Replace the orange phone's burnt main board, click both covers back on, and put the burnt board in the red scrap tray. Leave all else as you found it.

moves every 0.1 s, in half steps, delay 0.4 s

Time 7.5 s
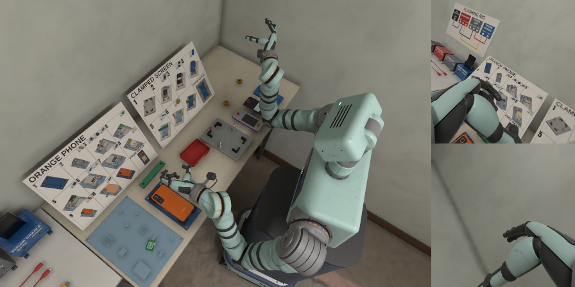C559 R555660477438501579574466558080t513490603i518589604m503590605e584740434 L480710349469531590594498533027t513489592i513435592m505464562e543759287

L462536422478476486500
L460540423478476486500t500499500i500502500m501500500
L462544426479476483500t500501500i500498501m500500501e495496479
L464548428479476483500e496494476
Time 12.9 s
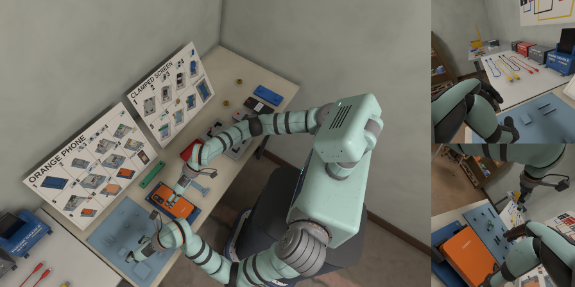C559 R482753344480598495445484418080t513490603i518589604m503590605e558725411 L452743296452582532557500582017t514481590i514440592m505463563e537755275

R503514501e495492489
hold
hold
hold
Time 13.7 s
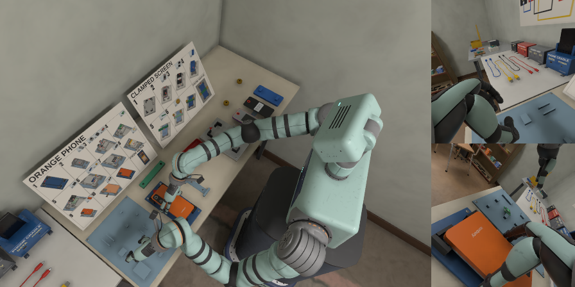C559 R478765343500600500443500418080t513490603i518589604m503590605e553719400 L452743296452582532557500582017t514481590i514440592m505463563e537755275

R507494503
hold
hold
hold
R502498499
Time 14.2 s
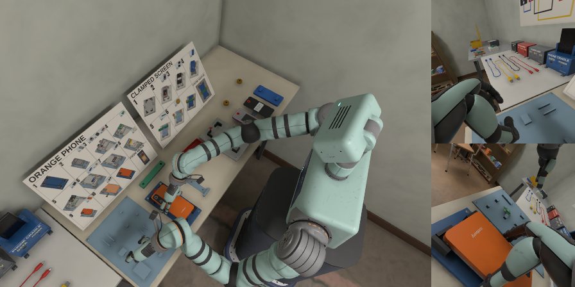C559 R479765343500600500443500418080t513490603i518589604m503590605e553720401 L452743296452582532557500582017t514481590i514440592m505463563e537755275

R501500497
hold
hold
hold
Rt500505501i500495501m500495500
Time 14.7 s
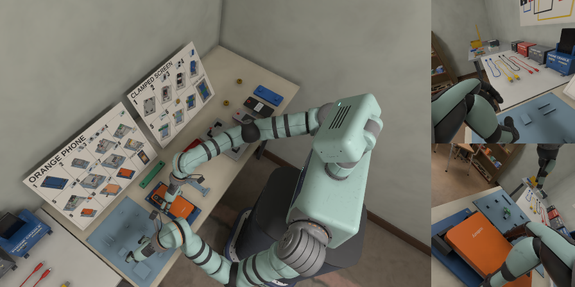C559 R479765343500600500443500418080t513490603i518589604m503590605e553719400 L452743296452582532557500582017t514481590i514440592m505463563e537755275

hold
Ri500495501m500495500
Rt500506500i500495500m500495500
Rt500506500i500495500m500495500
Rt500505500i500496500m500495500
Rt500500501i500501500m500495500
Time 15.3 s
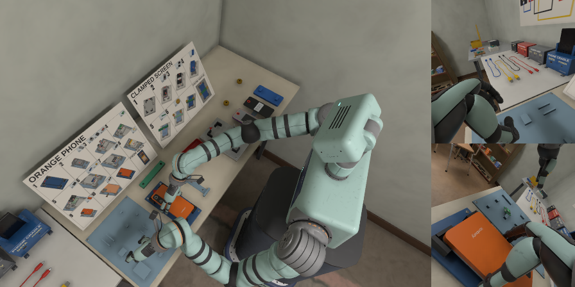C559 R478765343500600500443500418078t513494604i518584605m503585605e553719400 L452743296452582532557500582017t514481590i514440592m505463563e537755275

Rt500510501i500494501m500498500
Rt501526500i500484501m500493500
Rt502540496i499475500m500488500
R503494501t502542494i499473499m500486499
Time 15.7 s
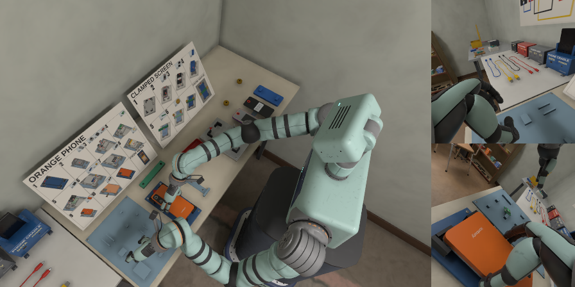C559 R478765343500600500443500418072t513496604i518581605m504581605e553719400 L452743296452582532557500582017t514481590i514440592m505463563e537755275

R503492501
R503490501
R503488501m500485499
R503490501
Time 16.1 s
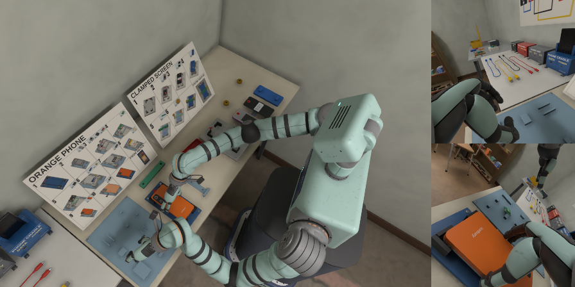C559 R478765343500600500443500418068t513500605i518580605m503581605e553719400 L452743296452582532557500582017t514481590i514440592m505463563e537755275

R503492501
R504492502
R504492502
R503492501
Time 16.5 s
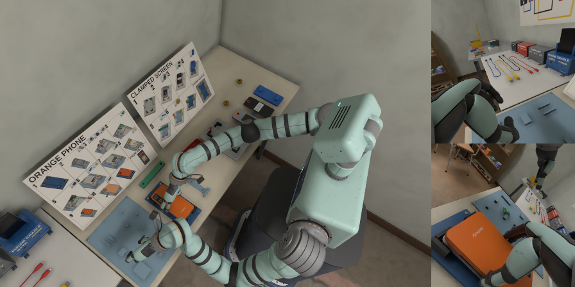C559 R478764343500600500443500418067t513500605i517580605m503581605e553719401 L452743296452582532557500582017t514481590i514440592m505463563e537755275

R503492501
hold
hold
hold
